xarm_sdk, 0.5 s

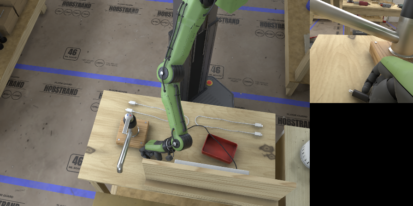R 272 -633 -1, 12 -44 -89, -97 -25 0, 11, tips 17 29 106, 17 65 108, 7 43 74, -10 40 66. Base. Camera 684 -871 1393, -39 28 -88, 64 77 -4
arm.set_servo_cartesian([271.9, -632.6, -0.7, -179.9, -27.3, -75.3])
arm.set_gripper_position(96)
arm.move_thumb(17.3, 28.6, 106.4)
arm.move_index(17.4, 65.5, 107.9)
arm.move_middle(6.5, 43.3, 74.4)
arm.move_ring(-10.2, 40.4, 66.5)
base.move(0.0, 0.0, 0.0)

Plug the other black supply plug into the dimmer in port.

arm.set_servo_cartesian([269.0, -633.7, -7.6, -179.9, -27.2, -75.3])
arm.set_gripper_position(64)
arm.move_thumb(17.4, 32.6, 106.3)
arm.move_index(17.5, 61.3, 107.7)
arm.move_middle(6.5, 44.1, 74.0)
arm.move_ring(-10.2, 39.6, 65.9)
